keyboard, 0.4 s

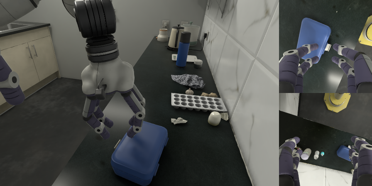R -219 144 109, 0 100 0, -9 0 100, 202, tips 29 -117 235, 29 116 235, -29 116 235, -29 -116 235. L -57 387 417, 14 99 -6, -99 15 3, 56, tips 29 41 234, 29 -41 234, -29 -41 234, -29 40 234. Camera 493, 1 52 86, 100 -3 0

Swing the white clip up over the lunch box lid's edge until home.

L> a19 f3 w8 q25 j6 thumb 0 9 3 index 0 -12 4 middle 0 -12 4 ring 0 12 4
